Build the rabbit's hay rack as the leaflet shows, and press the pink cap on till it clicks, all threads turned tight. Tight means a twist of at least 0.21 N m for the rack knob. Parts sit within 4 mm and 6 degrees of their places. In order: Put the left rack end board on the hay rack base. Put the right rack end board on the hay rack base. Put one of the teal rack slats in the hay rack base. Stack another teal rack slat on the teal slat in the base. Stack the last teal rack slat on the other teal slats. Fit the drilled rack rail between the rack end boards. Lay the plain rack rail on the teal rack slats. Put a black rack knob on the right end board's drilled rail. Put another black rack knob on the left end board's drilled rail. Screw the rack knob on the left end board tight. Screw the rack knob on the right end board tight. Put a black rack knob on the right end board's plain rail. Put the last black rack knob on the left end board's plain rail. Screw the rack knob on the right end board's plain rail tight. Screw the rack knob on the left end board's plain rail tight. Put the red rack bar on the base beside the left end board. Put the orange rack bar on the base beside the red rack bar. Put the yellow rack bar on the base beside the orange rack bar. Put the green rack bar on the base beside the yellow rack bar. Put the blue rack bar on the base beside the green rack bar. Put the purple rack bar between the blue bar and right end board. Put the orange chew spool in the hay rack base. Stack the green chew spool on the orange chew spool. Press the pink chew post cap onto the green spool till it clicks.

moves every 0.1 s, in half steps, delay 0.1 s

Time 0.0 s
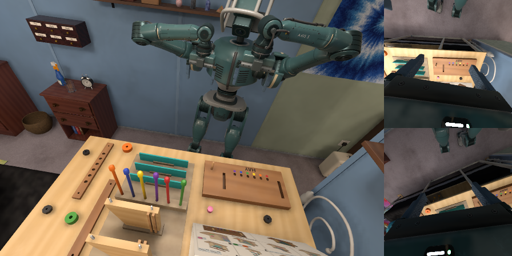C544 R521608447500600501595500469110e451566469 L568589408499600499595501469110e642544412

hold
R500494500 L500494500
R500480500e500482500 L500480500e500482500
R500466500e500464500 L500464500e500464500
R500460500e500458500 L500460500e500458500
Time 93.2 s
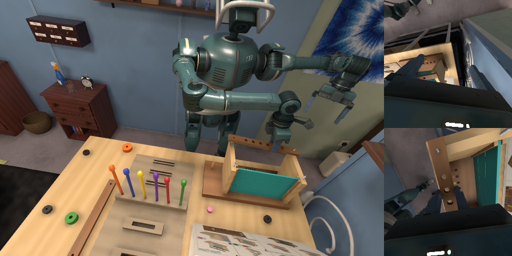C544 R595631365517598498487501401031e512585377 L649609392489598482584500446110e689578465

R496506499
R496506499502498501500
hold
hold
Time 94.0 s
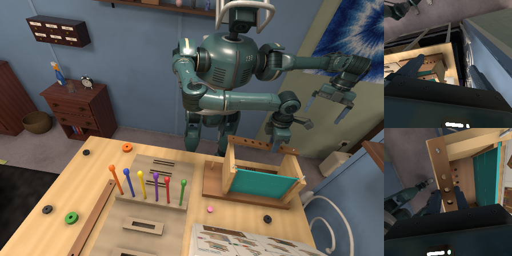C544 R594631364517599499489501401031e511585377 L649609392489598482584500446110e689578465

R501506498
R501506498
R501506498
R502506501
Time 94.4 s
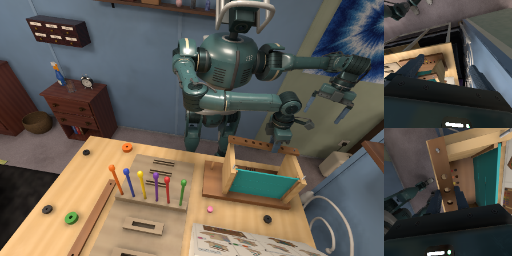C544 R595631364517599499489501401031e512585377 L649609392489598482584500446110e689578465

R502508501500502500500
R502512501
R500514500
R499516502
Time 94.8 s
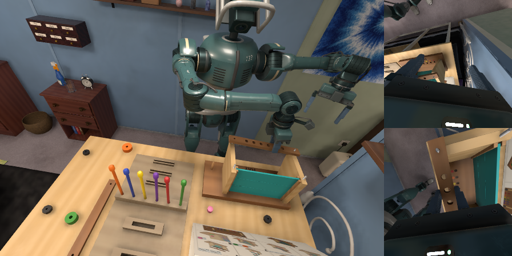C544 R595631364518598499489501401031e512585377 L649609392489598482584500446110e689578465

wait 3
R500510500
R500506500502502501500
R500504500501502498500
R499504502501504496500
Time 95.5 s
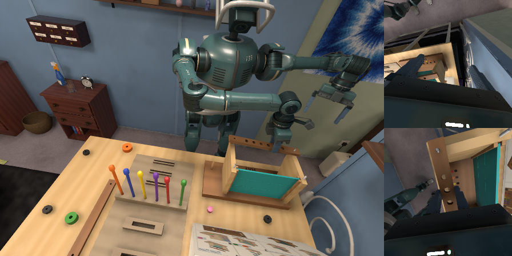C544 R595631364518598499488501401031e512585377 L649609392489598482584500446110e689578465

R500506503501504493500
R500508500501502493500
R500508500501500496500
hold
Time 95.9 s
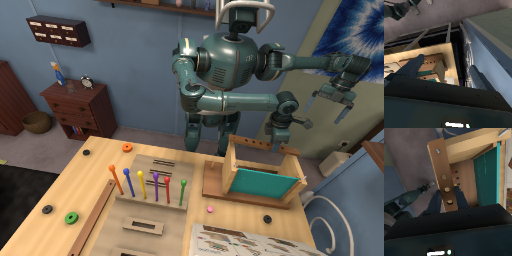C544 R596631364522598498486501401031e510586377 L649609392489598482584500446110e689578465

R500508500500500500500
hold
hold
R500502500
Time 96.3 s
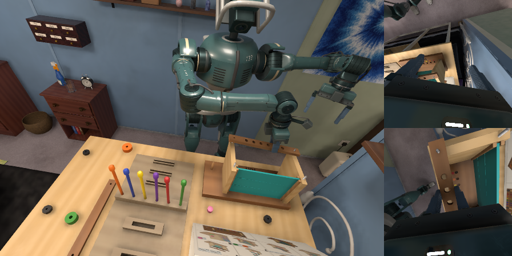C544 R596631364523597498487501401031e510586377 L649609392489598482584500446110e689578465

R501496498501498498500
R501488498
R501484498500500497500
R500488500
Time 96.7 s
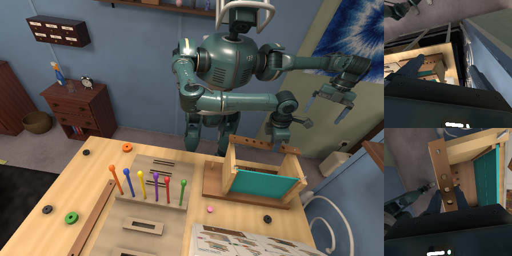C544 R596630364523597499487502401031e509586376 L649609392489598482584500446110e689578465

hold
hold
hold
L490504500502500504500
L476510499503500510500
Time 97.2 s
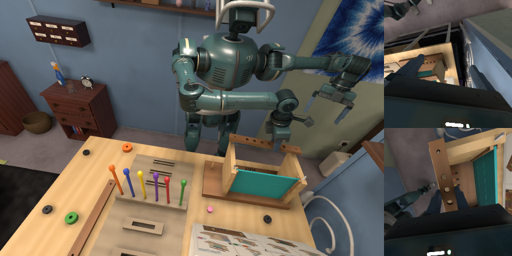C544 R596629364524597498487501401031e509585376 L649609392489598482584500446110e689578465

L450522496504498518500
L427534496504496524500
L412542499505494527500
L403546500503492528500
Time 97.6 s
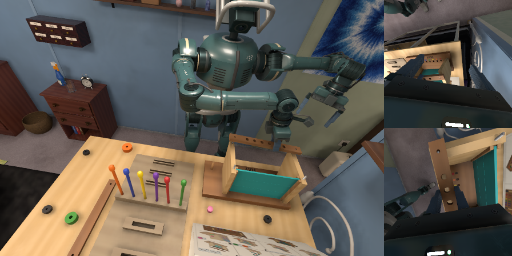C544 R596629364524597498487501401031e509585376 L639614391477596484584511447110e689578462

L402546499503492528500
L399546499503492528500
L402546499503492528500
L402546499502492530500e492498458
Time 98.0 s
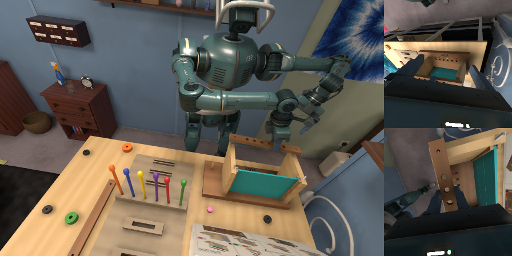C544 R596629364524597498487501401031e509585376 L617624391459590485583530452110e689578456

L399546499501492531500e490500451
L402544499500490533500e487508449
L402544499502490537500e485518445
L403542498502490540500e482528442
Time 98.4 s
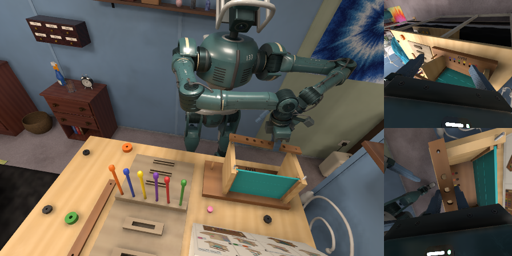C544 R596629364524597498487501401031e509585376 L595634390440578483576549458110e686578445

L410538498501488541500e479534446
L420532498501488541500e478540450
L434522499502490540500
L449516501502490537500
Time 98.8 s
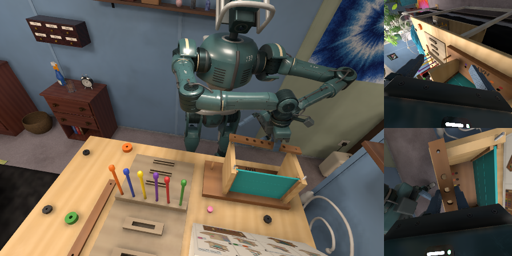C544 R596629364524597498487501401031e509585376 L575643390421557479561571464110e682585432

L462510500503492532500
L473506499502494527500
R500500500 L483504499503494522500
L486502499503494522500
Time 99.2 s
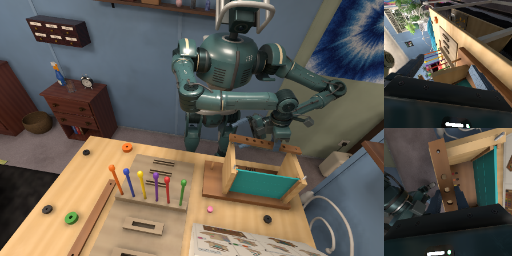C544 R596629364524597498487501401031e509585376 L566645390411537475544584469110e680601433

L489500501503494525500
L492496504505494527500
L499492502507494531500
L503488502506494535500
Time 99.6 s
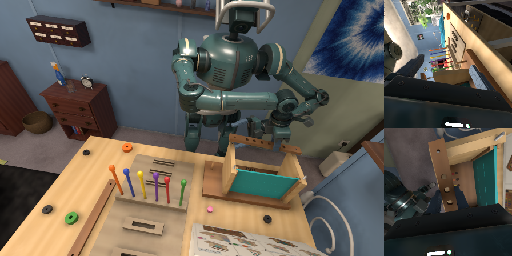C544 R596629364524597498487502401031e509585376 L564645390406521472529592473110e678620444

L510482503508492539500
L521474506511492541500
L531470509512492543500e458554589
L537466511514492541500e452546590
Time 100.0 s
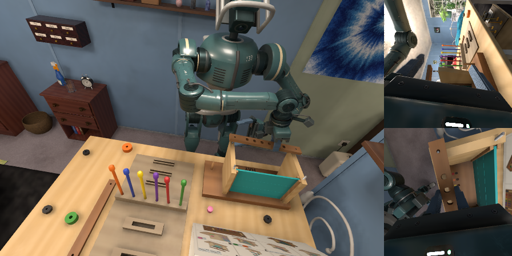C544 R596629364524597498487502401031e509585376 L565642391405499469506598479110e671636462

L533468513514494534500e458534576
L523476513510496523500e472520552
L513486510506498512500e485508529
hold
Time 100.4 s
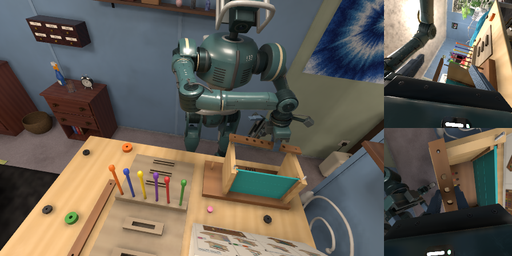C544 R596629364524597498487502401031e509585376 L573635394411476463478597489110e663643478

hold
L500498500
hold
L500500500
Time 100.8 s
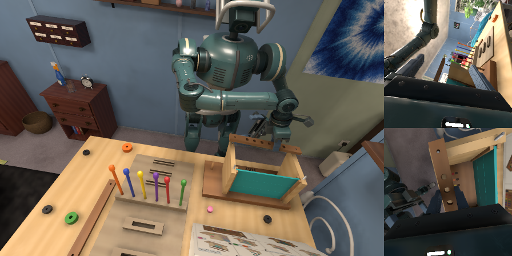C544 R596629364524597498487501401031e509585376 L574634395411474462476597490110e662644479

hold
hold
R503502500498500499500
R504504498500502497500
R503502500500502497500
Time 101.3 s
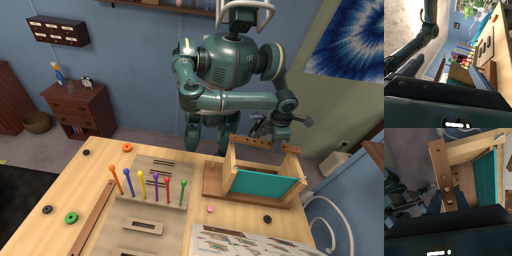C544 R596629364524597498487501401031e509585376 L574634395411474462476597490110e662644479

hold
hold
R500502500
R500504500500500497500
R498506499
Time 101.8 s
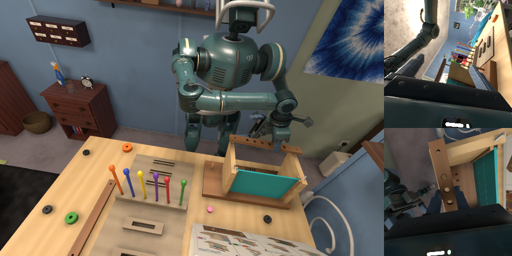C544 R596629364526597498487501401031e509586376 L574634395411474462476597490110e662644479

R498506499500500497500
hold
R500502500500500497500
hold
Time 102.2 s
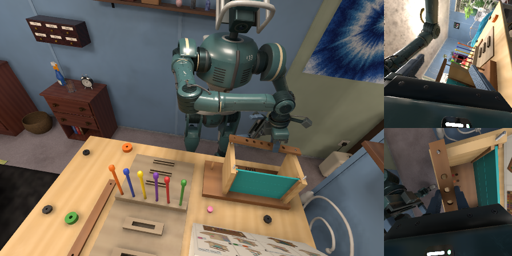C544 R596630364527596498487501401031e508587376 L574634395411474462476597490110e662644479

hold
hold
R503500500
R503500500500502497500
hold
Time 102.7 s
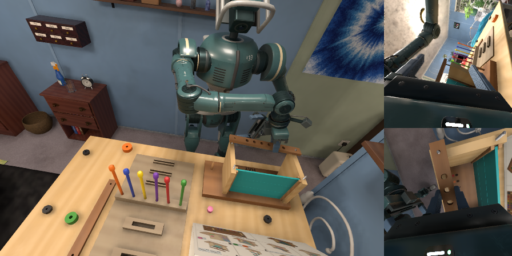C544 R596630364528596497487501401031e507587376 L574634395411474462476597490110e662644479

R502502501
R502502501500502497500
hold
hold
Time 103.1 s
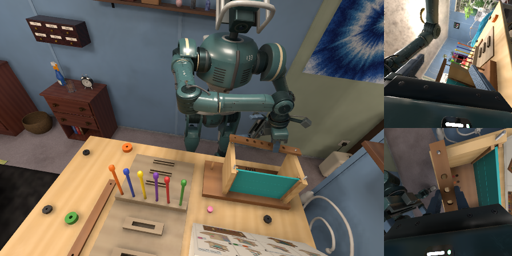C544 R597631364529596497486501401031e507587376 L574634395411474462476597490110e662644479

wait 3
R501496498
R501492498
R498492499
R496494499501498498500
R497498498500496497500
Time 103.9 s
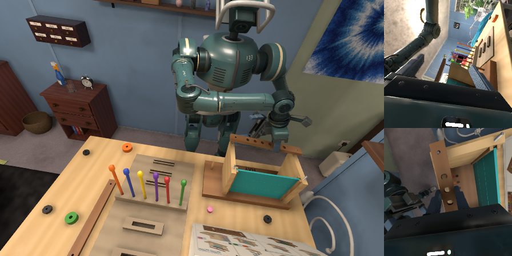C544 R597630364530595497486501401031e507587376 L574634395411474462476597490110e662644479

R497500498
hold
hold
hold
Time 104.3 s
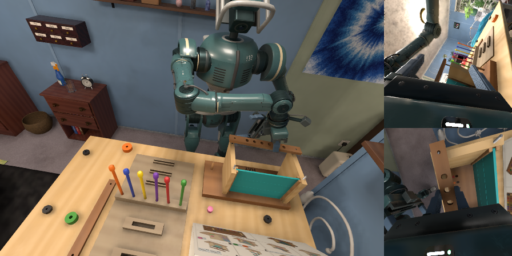C544 R596629364531595497488501401031e505587376 L574634395411474462476597490110e662644479

hold
R500502500
R498504499500502497500
hold
R498502499500500497500
R500504500
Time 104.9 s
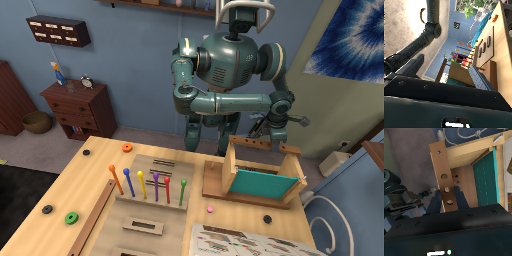C544 R596630364532595497487502401031e505588376 L574634395411474462476597490110e662644479

hold
R498502499500500497500
R498502499
hold
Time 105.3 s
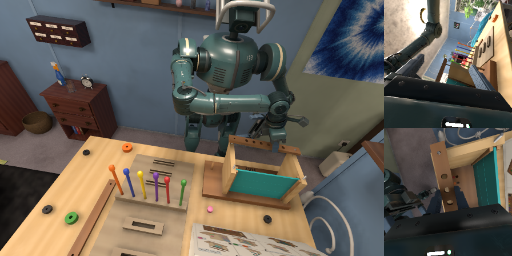C544 R596630364533594497487502401031e504588376 L574634395411474462476597490110e662644479

hold
R501498498500500500500
R503494500
R503494500500502500500
R500496500
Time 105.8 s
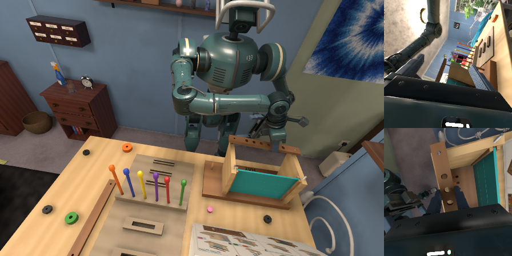C544 R596630364533594497488502401031e504588376 L574634395411474462476597490110e662644479

R500496500
hold
hold
hold
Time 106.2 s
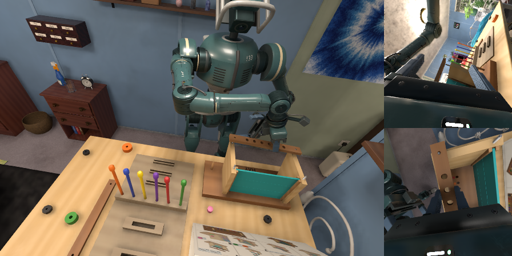C544 R596629364533594497487502401031e504588376 L574634395411474462476597490110e662644479

Re498482499
R500500500e496454499
Re496436502
Re498428506
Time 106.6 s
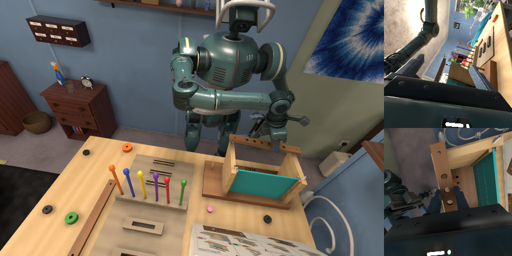C544 R596629364533594497487502401031e504583376 L574634395411474462476597490110e662643479

Re504428511
Re510424516
Re514430518
Re517434521
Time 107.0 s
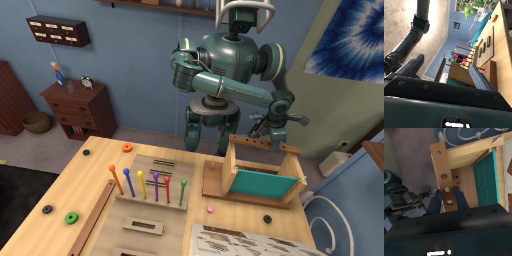C544 R596629364534594497487502401031e504567378 L574634395411474462476597490110e662644479

Re521436524
Re521446524
hold
hold
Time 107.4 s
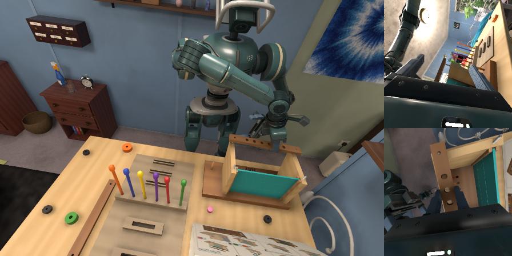C544 R596629364534594497487502401031e508554383 L574634395411474462476597490110e662644479

R498500499
hold
hold
R501504498
R501506498
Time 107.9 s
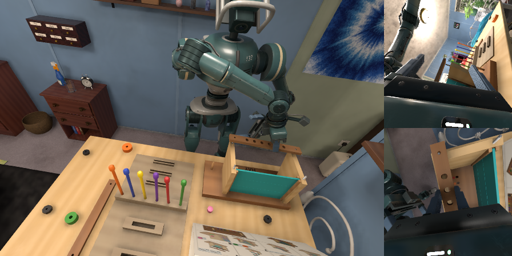C544 R596629364534594497487502401031e508553383 L574634395411474462476597490110e662644479

R498508499
R498506499
R500506500
R500506500
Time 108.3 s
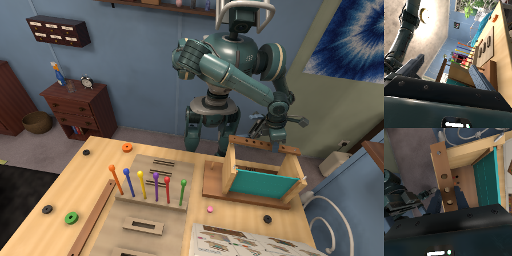C544 R596630364533594497487502401031e509554383 L574634395411474462476597490110e662644479

hold
R501502498
hold
hold
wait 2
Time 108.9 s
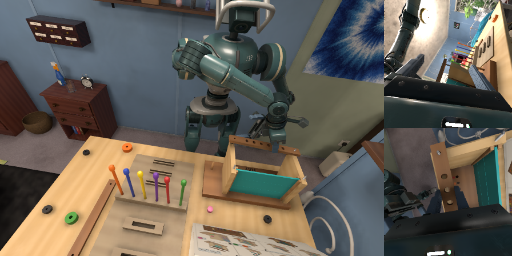C544 R596631364533594497487502401031e509554383 L574634395411474462476597490110e662644479

R503504500
hold
hold
R502504501
hold
R502504501500500500500
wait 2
R502502501
R502498501
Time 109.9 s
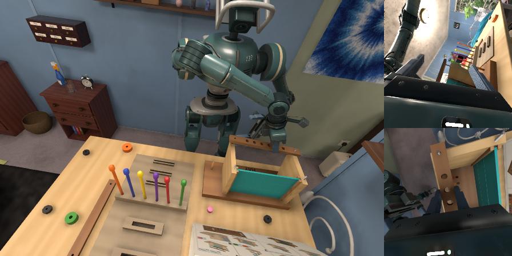C544 R596631364533594497487501401031e509554383 L574634395411474462476597490110e662644479

R502496501
R500494500
R500494500
hold
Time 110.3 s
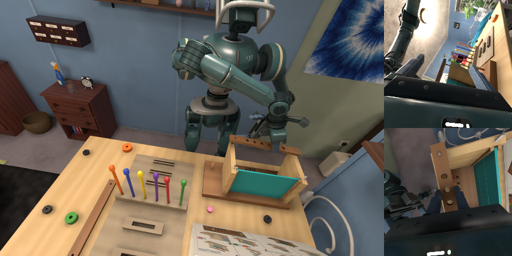C544 R596631364533594497487502401031e509554383 L574634395411474462476597490110e662644479

hold
hold
R497500500
R496502502
hold
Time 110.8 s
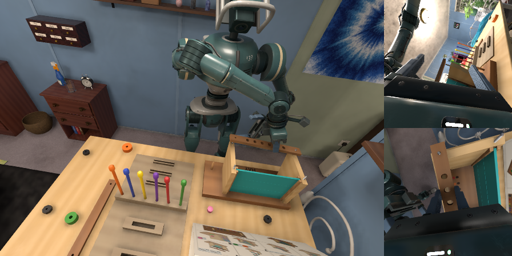C544 R596630364533594497487502401031e509554383 L574634395411474462476597490110e662644479

hold
hold
R498502499
hold
R500504500
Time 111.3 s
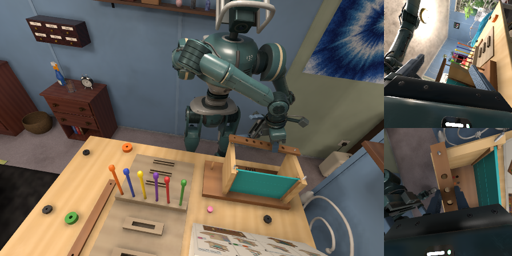C544 R596631364533594497487502401031e509554383 L574634395411474462476597490110e662644479

R502504501
R500504500
R500504500
hold
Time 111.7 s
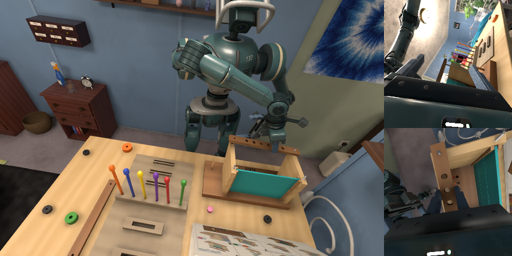C544 R596631364533594497487502401031e509554383 L574634395411474462476597490110e662644479

R500504500
hold
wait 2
R500502500500500497500
R500506500499500492500e490498500
